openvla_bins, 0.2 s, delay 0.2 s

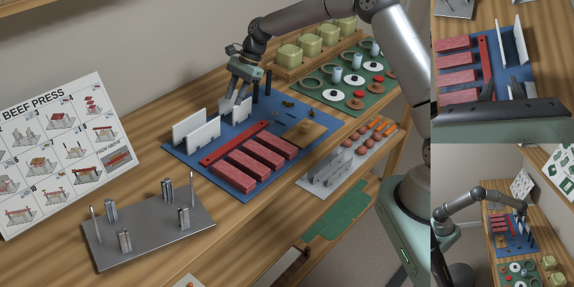R 57 -142 1371, -35 88 34, -64 -48 60, 34. Base. Camera 892, -1 -78 -63

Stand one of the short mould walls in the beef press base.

137 120 138 129 127 125 79 128 128 128
